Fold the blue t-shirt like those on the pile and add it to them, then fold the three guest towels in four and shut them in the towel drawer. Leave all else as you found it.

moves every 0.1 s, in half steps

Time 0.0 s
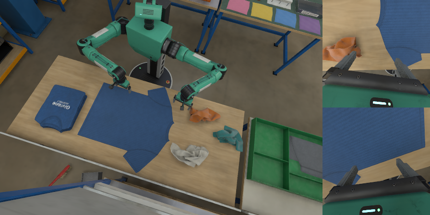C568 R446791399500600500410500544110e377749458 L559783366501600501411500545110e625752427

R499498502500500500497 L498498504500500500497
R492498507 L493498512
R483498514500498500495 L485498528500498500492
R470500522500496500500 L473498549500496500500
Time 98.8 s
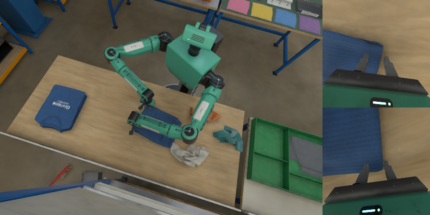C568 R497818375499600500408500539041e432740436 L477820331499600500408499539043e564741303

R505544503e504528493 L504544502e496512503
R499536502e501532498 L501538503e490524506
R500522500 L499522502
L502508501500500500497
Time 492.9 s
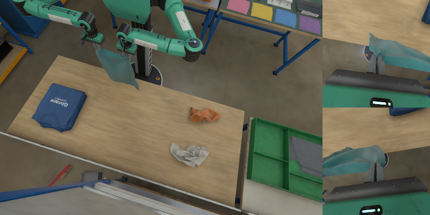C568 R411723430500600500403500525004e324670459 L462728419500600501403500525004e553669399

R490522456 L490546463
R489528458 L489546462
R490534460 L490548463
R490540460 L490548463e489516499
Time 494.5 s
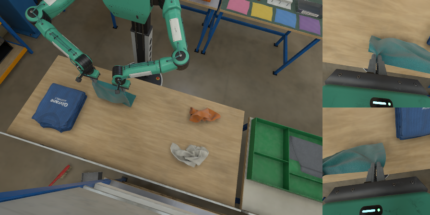C568 R402761392500600501403500525004e333688452 L452769382500600501403500525004e542689398

R488538455 L487534452e468514496
R486538454 L487534452e463514496
R486536454 L488534450e462518498
R489534458497500501500 L488532455e464518499
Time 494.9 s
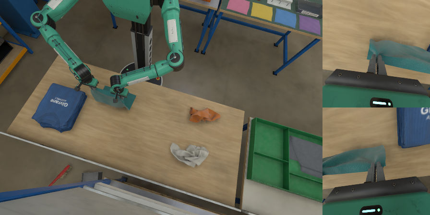C568 R399769381500600501403500525004e339692449 L450777370500600501403500525004e535692398

R490532460 L489526458
R492522468 L491518466
R494514478 L494512477
R499508490 L497506489
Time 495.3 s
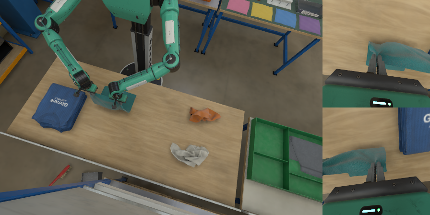C568 R397775375500600500403500525004e343695447 L448782363500600500403500525004e530695398

hold
hold
hold
hold
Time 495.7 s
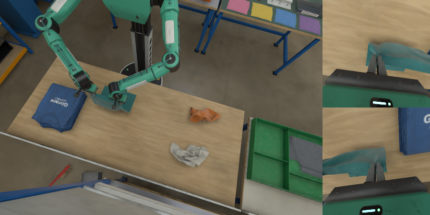C568 R397775375500600500403500525004e344695446 L448782363500600500403500525004e529695398

hold
hold
hold
hold
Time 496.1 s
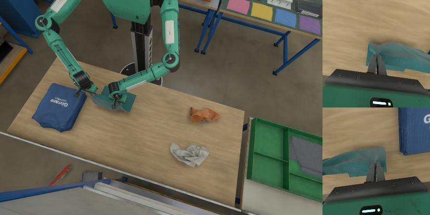C568 R397775375500600500403500525004e343695446 L448782363500600500403500525004e529695398

hold
hold
L501498503
hold
hold
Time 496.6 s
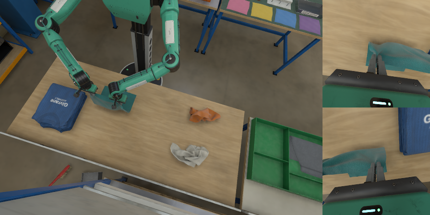C568 R397775375500600500403500525004e343695446 L448782363500600500403500525004e529695398

R501504507 L502502505
R502512513 L503508511
R503522520 L504516518
R504532527 L506524523
